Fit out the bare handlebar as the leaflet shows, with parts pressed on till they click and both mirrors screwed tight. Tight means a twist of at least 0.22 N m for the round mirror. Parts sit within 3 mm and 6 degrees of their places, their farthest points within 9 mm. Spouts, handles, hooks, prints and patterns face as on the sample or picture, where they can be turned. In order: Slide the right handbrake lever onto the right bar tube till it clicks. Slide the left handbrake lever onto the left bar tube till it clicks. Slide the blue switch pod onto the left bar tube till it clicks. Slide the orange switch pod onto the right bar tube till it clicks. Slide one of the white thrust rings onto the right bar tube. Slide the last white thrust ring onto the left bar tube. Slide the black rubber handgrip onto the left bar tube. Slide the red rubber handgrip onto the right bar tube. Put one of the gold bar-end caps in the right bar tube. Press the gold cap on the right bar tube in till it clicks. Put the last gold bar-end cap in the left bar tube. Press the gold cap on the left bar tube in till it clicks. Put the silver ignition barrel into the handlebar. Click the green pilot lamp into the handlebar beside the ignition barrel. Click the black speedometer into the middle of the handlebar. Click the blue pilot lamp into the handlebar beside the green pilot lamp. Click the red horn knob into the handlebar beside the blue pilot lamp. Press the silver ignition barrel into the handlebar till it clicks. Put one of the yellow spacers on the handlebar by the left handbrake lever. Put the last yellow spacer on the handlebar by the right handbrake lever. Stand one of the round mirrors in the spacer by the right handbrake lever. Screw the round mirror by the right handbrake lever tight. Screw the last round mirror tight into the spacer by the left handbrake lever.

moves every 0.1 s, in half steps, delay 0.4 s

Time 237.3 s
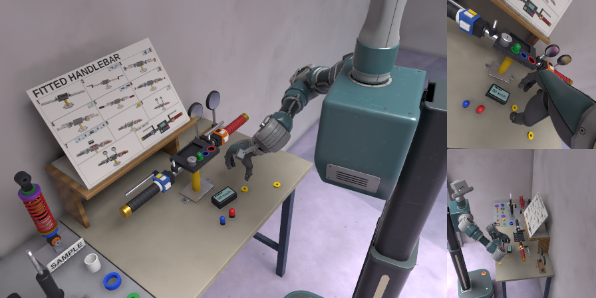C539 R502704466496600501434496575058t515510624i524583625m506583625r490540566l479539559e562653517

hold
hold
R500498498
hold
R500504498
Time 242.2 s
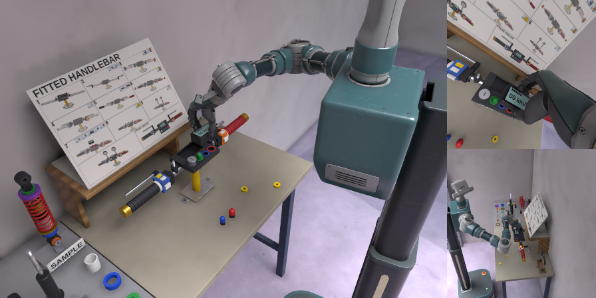C539 R473672482503600498423503563040t515519624i524574625m507574625r490542556l478542551e552633523

R500514498
hold
hold
hold
R501500494506500501500
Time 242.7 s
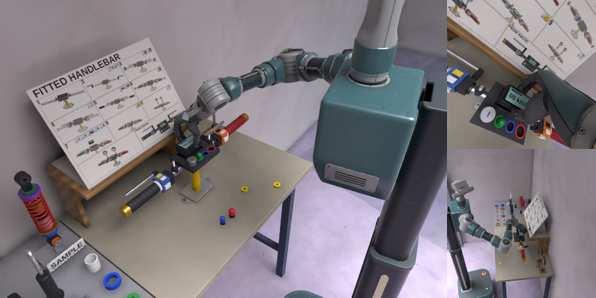C539 R465682483500600500420500560040t515519624i524574625m507574625r490542556l478542551e550637520

R503500494514502503500
R503500492518502503500
R501500492515502505500
R501502494509500504500
R502506498
R503504496e498496500
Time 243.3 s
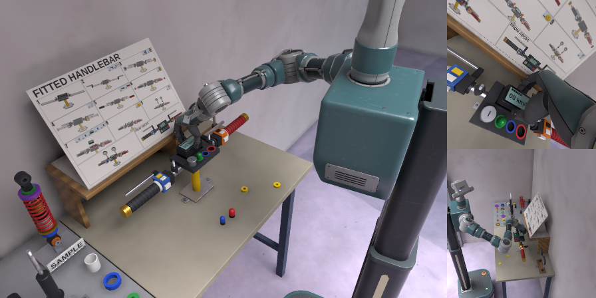C539 R465683483499600507421494561040t515519624i524574625m507574625r490542556l478542551e548638519

R501502492
R499500492
R501504494498500498500
R500504498494500497500
R500504502491500496500
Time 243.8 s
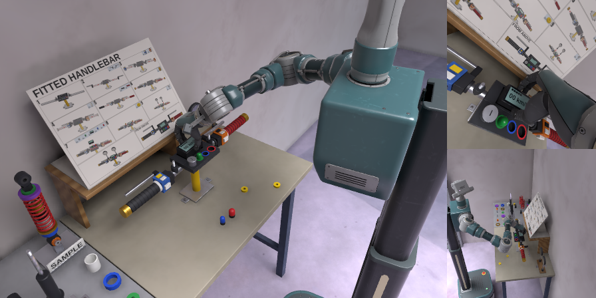C539 R465684483497599512421491561040t515519624i524574625m507574625r490542556l478542551e547638519

R499506504487500496500
R499506504487500496500
hold
hold
hold
